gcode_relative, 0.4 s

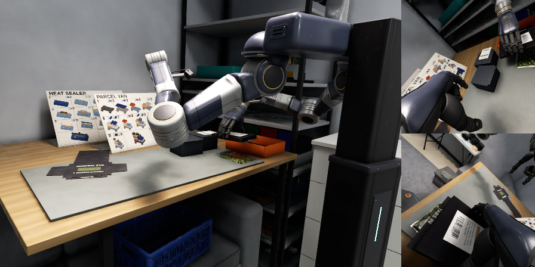R 487 -2 104, -1 1 -100, -36 93 2, 96, tips 15 -25 116, 21 120 116, 4 118 118, -12 120 113, -28 112 96. L 469 327 221, 14 -10 -99, -80 57 -17, 50, tips 15 -2 125, 15 -92 126, 6 -44 74, -10 -41 66, -22 -39 59. Base. Camera -525 741 363, 86 -48 -20, -48 -88 4

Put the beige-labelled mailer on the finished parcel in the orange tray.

T1 G91 G1 X34.0 Y-84.4 Z0.0 A0.0 B0.1 C-2.7 S96.0
T1 M100 (ring) 0.0 -2.1 1.1
T2 G91 G1 X0.0 Y0.0 Z0.0 A0.0 B0.0 C0.0 S50.0
